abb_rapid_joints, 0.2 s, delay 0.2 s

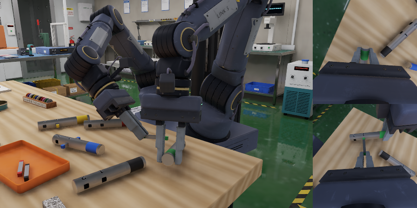R joints -34 59 10 66 25 59 76, 413 264 900, -33 64 -69, 77 61 20, 7. L joints 11 8 -3 104 -29 54 37, 425 383 892, 16 13 -98, 62 -78 0, 25. Torso joints 388. Camera 722 748 1132, -57 -78 -27, -81 59 -1
T_ROB_R: MoveAbsJ [-33.9,58.7,9.5,66.3,24.8,59.4,75.7], vmax, fine, tool0;
T_ROB_R: g_MoveTo 6.9;
T_ROB_L: MoveAbsJ [11.3,8.4,-3.3,104.2,-29.1,54.1,36.9], vmax, fine, tool0;
T_ROB_L: g_MoveTo 24.7;
Set_torso [387.8];

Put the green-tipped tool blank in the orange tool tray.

T_ROB_R: MoveAbsJ [-34.8,55.9,9.4,66.1,24.7,61.8,77.9], vmax, fine, tool0;
T_ROB_R: g_MoveTo 0.0;
T_ROB_L: MoveAbsJ [11.3,8.4,-3.3,104.0,-29.0,54.3,36.9], vmax, fine, tool0;
T_ROB_L: g_MoveTo 0.0;
